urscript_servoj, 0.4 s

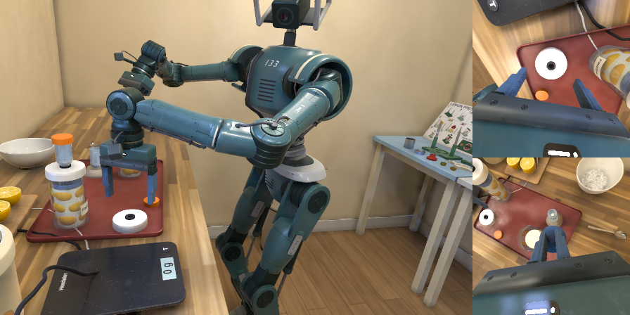R joints 76 37 -64 108 -119 83 39, 539 -97 193, 52 25 -81, 43 -90 0, 16. L joints 69 33 -60 73 -113 102 88, 561 238 77, 0 1 -100, 81 -59 -1, 92. Torso joints 454. Base. Camera 640 919 432, -42 -84 -35, -91 42 8
servoj([1.3180, 0.6477, -1.1124, 1.8846, -2.0778, 1.4409, 0.6829]) # right
rq_move(217) # right
servoj([1.2080, 0.5766, -1.0510, 1.2813, -1.9651, 1.7791, 1.5283]) # left
rq_move(42) # left
set_torso([0.454])
set_base([0.000, 0.000, 0.0000])

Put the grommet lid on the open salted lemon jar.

servoj([1.3252, 0.5612, -1.1409, 1.8806, -2.1243, 1.4680, 0.7562]) # right
rq_move(231) # right
servoj([1.1620, 0.5785, -1.0680, 1.2509, -1.9885, 1.7130, 1.5010]) # left
set_base([0.000, 0.000, -0.0001])
